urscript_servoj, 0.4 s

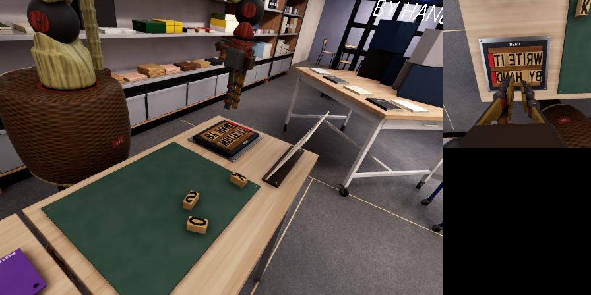R joints -14 14 29 89 3 50 28, 572 143 139, -7 2 -100, -28 -96 0, 14. Torso joints 255. Base. Camera 745 -567 411, -21 82 -53, 94 32 12
servoj([-0.2392, 0.2523, 0.5116, 1.5581, 0.0502, 0.8738, 0.4898])
rq_move(228)
set_torso([0.255])
set_base([0.000, 0.000, 0.0000])

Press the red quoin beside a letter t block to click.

servoj([-0.2402, 0.2549, 0.5099, 1.5563, 0.0450, 0.8831, 0.4947])
rq_move(117)
set_base([0.000, 0.000, -0.0001])
